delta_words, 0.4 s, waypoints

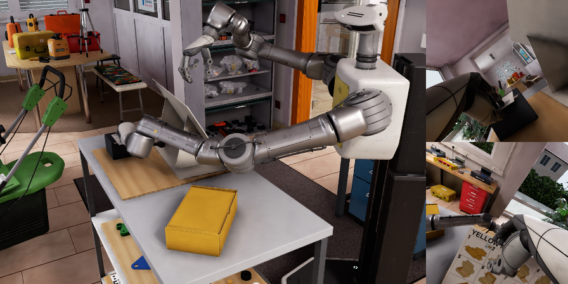R -61 351 1400, 4 99 -13, -94 0 -34, 43, tips 14 21 134, 25 80 136, 7 81 135, -11 44 71. L -340 601 1437, -33 71 63, 33 71 -62, 6, tips 16 -37 135, 26 -58 136, 7 -61 136, -11 -43 71. Base. Camera 692, -1 39 92, 100 2 0

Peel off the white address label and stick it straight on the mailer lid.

R right 0t500500500i500500500m500500500r500500500 L up 2 tipaway 0 close 6t501488496i499503497m499507497r500500495 B500500500
